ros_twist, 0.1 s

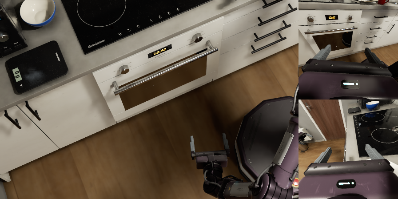R 457 -264 1022, 61 70 -37, 73 -68 -8, 110. L 349 299 856, 40 -85 -33, -91 -42 -2, 110. Camera 230 803 2500, 22 -32 -92, -93 -36 -9

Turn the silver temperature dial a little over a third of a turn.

right_twist: {linear: {x: 0.002, y: 0.003, z: 0.001}, angular: {x: 0.00, y: 0.00, z: 0.00}}
right_gripper: {position: 0.110}
left_twist: {linear: {x: 0.000, y: 0.000, z: -0.091}, angular: {x: 0.00, y: 0.00, z: 0.00}}
left_gripper: {position: 0.110}
